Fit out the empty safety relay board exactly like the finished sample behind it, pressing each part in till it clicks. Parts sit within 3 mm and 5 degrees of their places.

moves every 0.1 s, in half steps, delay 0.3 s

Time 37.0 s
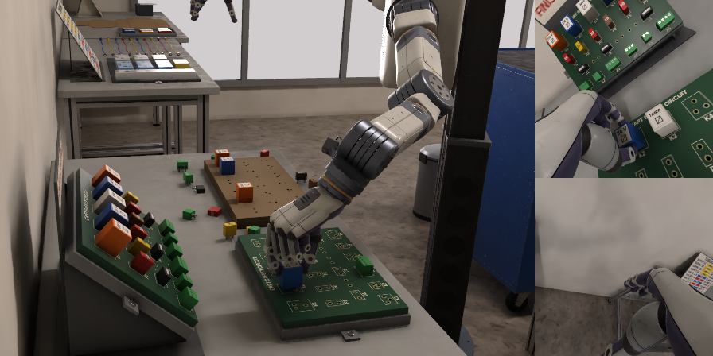C520 R463555733500600500401500517096t515488623i521606624m504606625r487607622l472604602e538513795 L512621483499600500596501528015t514474624i515432625m506455562r490458556l478458551e574571559

L500532500t503476493i503523493
L500536500
L502536498i504522493
hold
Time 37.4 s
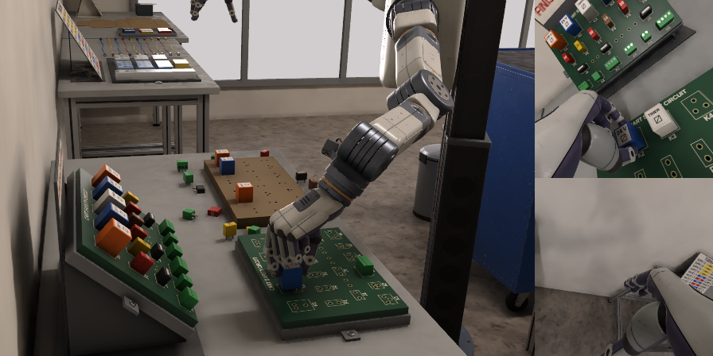C520 R463555733500600500401500517096t515488623i521606624m504606625r487607622l472604602e538513795 L512622483499600500596501528015t514473624i515432625m506455562r490457556l478458551e574571559

hold
L500528500
hold
hold
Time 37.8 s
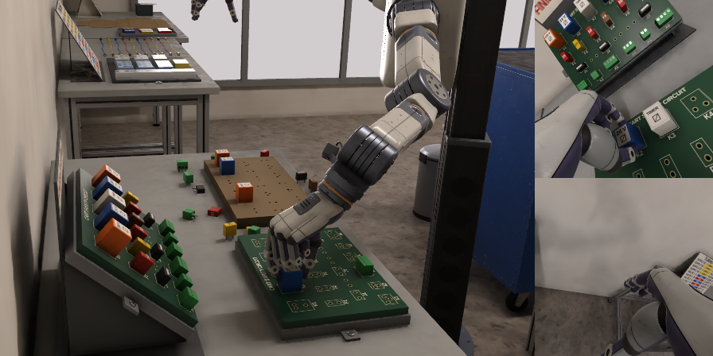C520 R463555733500600500401500517096t515488623i521606624m504606625r487607622l472604602e538513795 L512623483498600499596502528015t514474624i516433625m506455562r490457556l478458551e573571559

L502510500t502480494i502518495
L500494500t502482495i502516496
L500492500t502484496i502514496e514494496
Lt502486496i502514496
Li502512497
Lt501487497
